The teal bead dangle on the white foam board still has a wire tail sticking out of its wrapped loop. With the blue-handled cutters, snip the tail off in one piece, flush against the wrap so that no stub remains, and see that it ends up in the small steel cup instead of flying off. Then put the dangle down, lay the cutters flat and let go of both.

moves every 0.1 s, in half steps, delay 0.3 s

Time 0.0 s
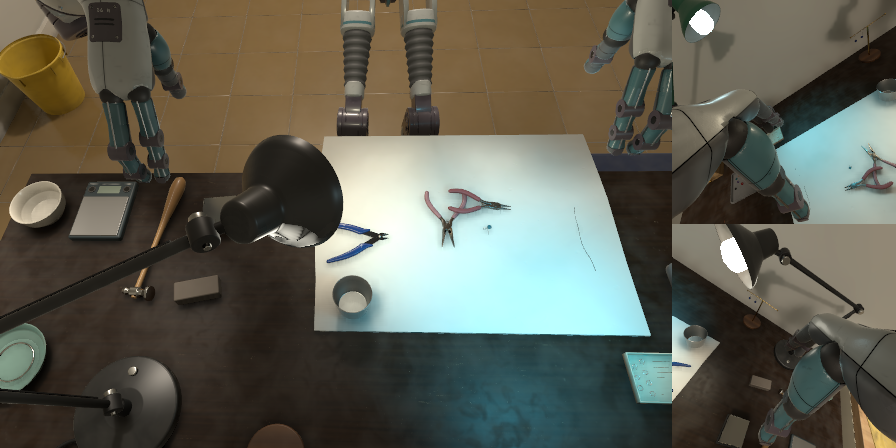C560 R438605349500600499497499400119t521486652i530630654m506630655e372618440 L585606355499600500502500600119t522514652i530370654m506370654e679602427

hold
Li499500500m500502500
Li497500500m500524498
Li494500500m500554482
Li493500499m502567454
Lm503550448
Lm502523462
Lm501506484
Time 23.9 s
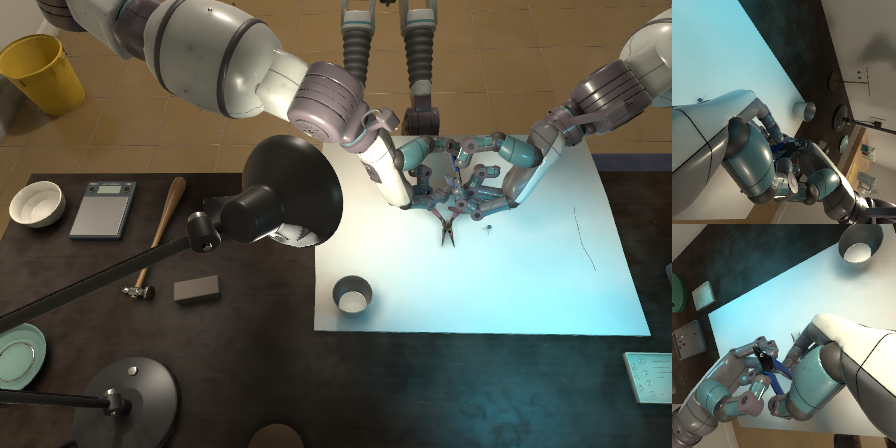C560 R540646358586534537492582444031t522521653i522591655m509555584e395591411 L540641351400500503502418558014t525466633i526418635m509444579e684619437

R501500498500494504500
hold
hold
hold
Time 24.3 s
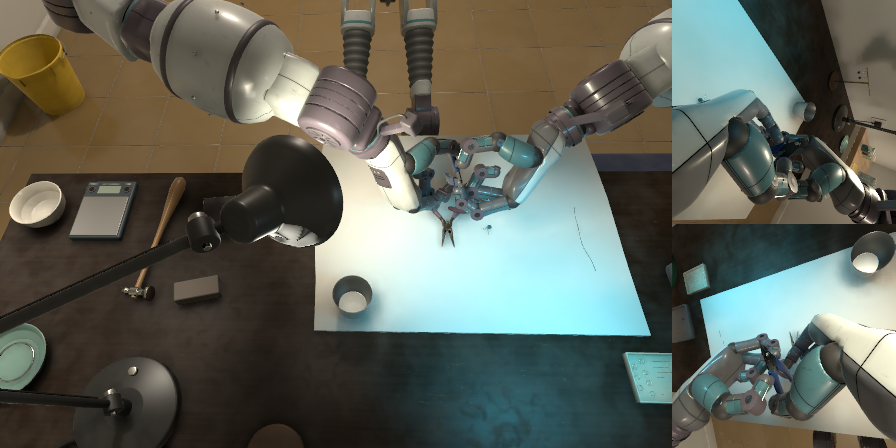C560 R540646357579540547492582444029t522522653i522589654m509555584e401589407 L541641351400500503502418558014t525466633i526419635m509444579e684618437

Rt501505500i501495500 Lt500498500i500502500
Rm500500499 Lt500501500i500501500
Li500499500
Rt501506499i500495499m500500498
Lt500501500i500498500
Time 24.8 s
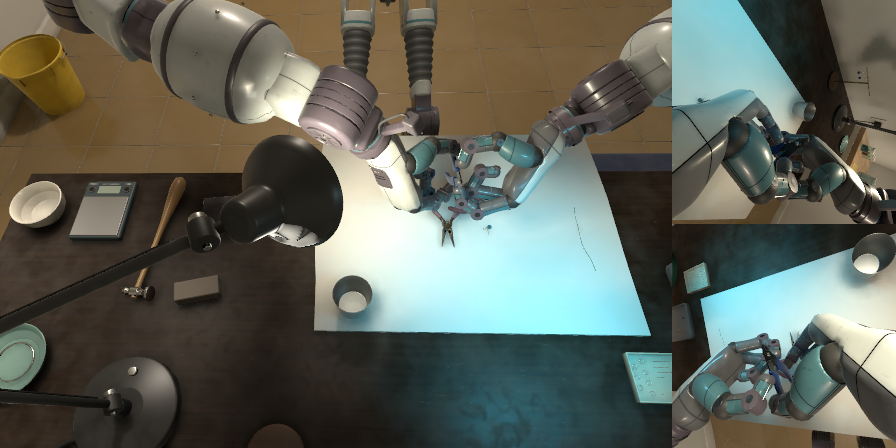C560 R540645357578540547492582444028t522523653i522589655m509555584e401589406 L541641350400500503502418558014t525466633i526419635m509444579e684618437

Lt500502500i500498500
Lt500506501i499494500m500500501
Lt500508500i499492500m500501506
Lm500500507
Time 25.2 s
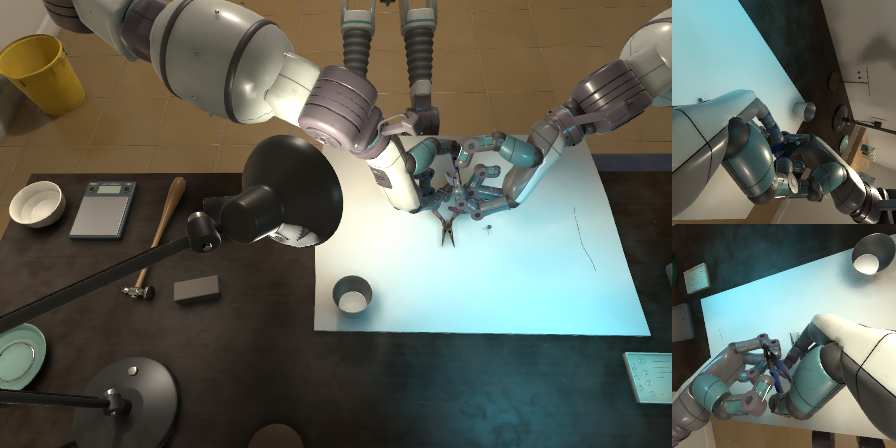C560 R540645357578540547492582444027t522524653i522588655m509555582e401589407 L541641351400500503502418558015t525466633i526418635m509444579e684618437

Lm500500507
Lm500500507
Lm500501506
Lm500501505
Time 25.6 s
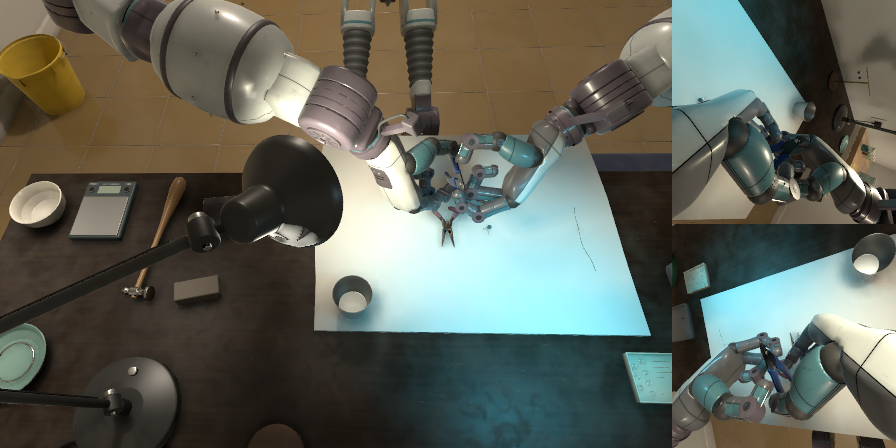C560 R540645357578540547492582444027t522524653i522589655m509555582e401589407 L541641351400500503502418558026t525474633i525410635m509445584e684618437

hold
hold
R489500504 L513500499
R479500508 L529500499t500501500i500499500
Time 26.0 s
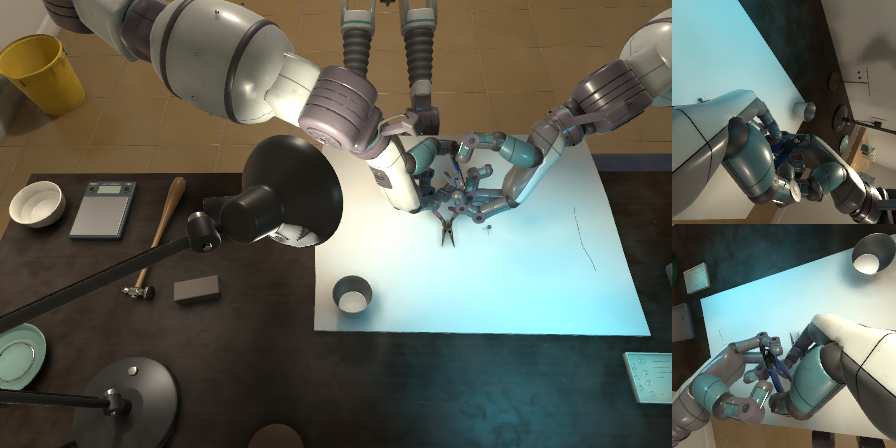C560 R540645357578540547492582444027t522524653i522589655m509555582e401589407 L541641351400500503502418558027t525475633i525409635m509446591e684618437

R470500513 L541500500
R462498517500498500500 L550500500i500499500
R462498512498496504500 L551502498t500501500
R465500507496494509500e485486515 L545502497498502495500
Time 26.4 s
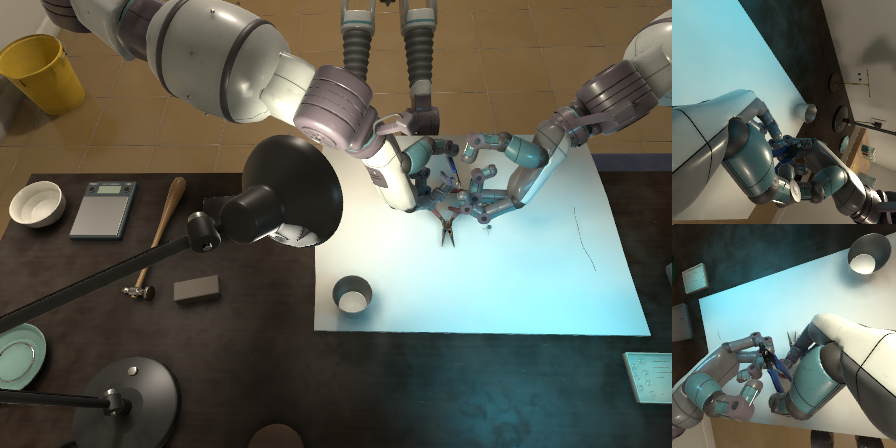C560 R538646358578540547492582444027t522524653i522589655m509555582e399589408 L544641350400500503502418558027t525475633i525409635m509446593e685618439

R470500498491488516500e500472504 L529508497494506482500e505482504
R473500493486484522500 L515510496493506471500t500499500i500501500
R475498487483482525500 L506510496491508466500t500498500i500502499m500500499
R476502490482480527500 L503514499492508464500t500499500i500501500m500499500
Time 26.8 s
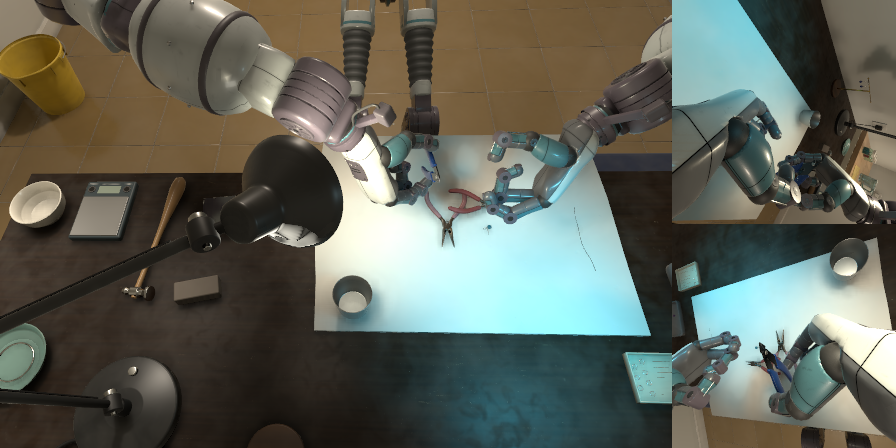C560 R530646361576543548490581442027t522524653i522589655m509555582e394589413 L554642350400502504500419558028t525476633i525408635m509446593e689618446

R479502489482480527500 L503512499492508464500t500499500i500502500
R479500489483482525500 L501510498490508463500t499499500m500500501
R478500491483482525500 L501512498490508463500t499498500m500500499
R476500490482482527500e520462493 L500512500491508466500t500499500m500500501
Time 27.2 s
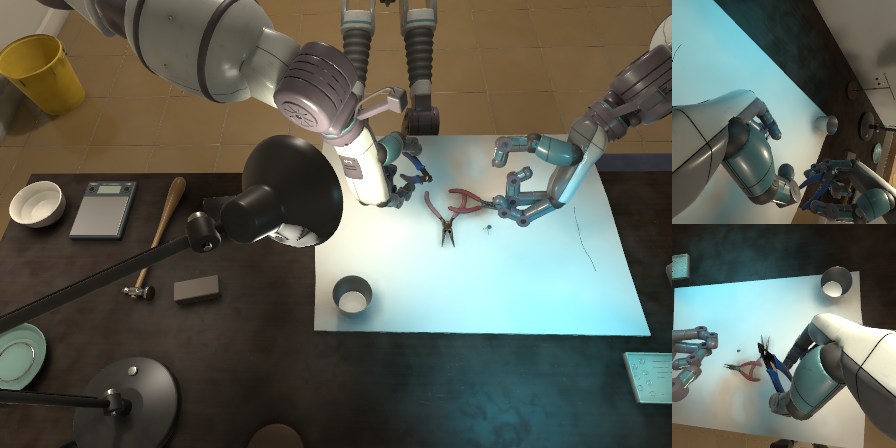C560 R524646359563559551486573433027t522524653i522589655m509555582e397582411 L556645350403522508487423563027t525475633i525409635m509446592e688613443

R476502490482482527500e522462494 L500512500491508466500t500499500i500502500m500500499e480480465
R478502491483482525500e520466493 L501514498492508464500t500499500i500501500m500500501e481478463
R477502492483482525500 L498512499492508464500t500498500i500502500m500500499
R477502492483482525500 L497514501492508464500t500499500i500501500m500500501
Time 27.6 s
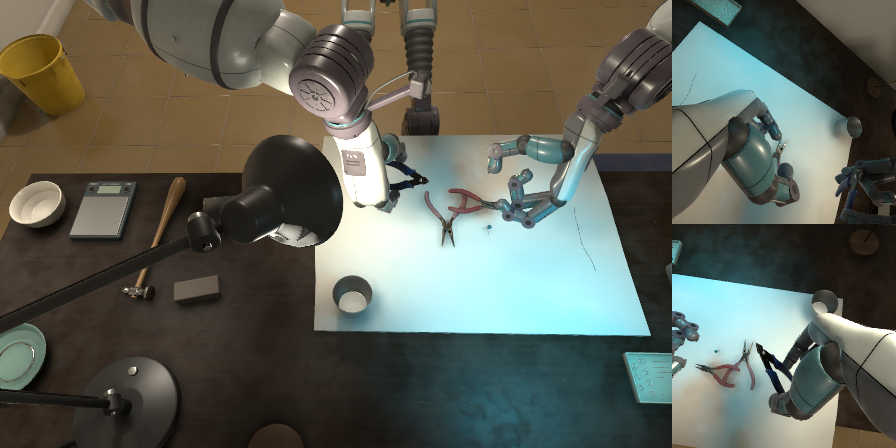C560 R517648356540578548483558421027t522524653i522589655m509555582e401575410 L557649350414551511470435570025t524473633i525411635m509445592e685610437

R480504491482482527500 L497514501489508465500m499500500
R480504491482482527500 L498514499489508465500t500498500i500502500m500500497
R477504492485482526500 L500514500492508464500t500501500i500501500m499500500
R477504492483482525500 L497516501492508464500t500498500i500502500m500500499e466480457
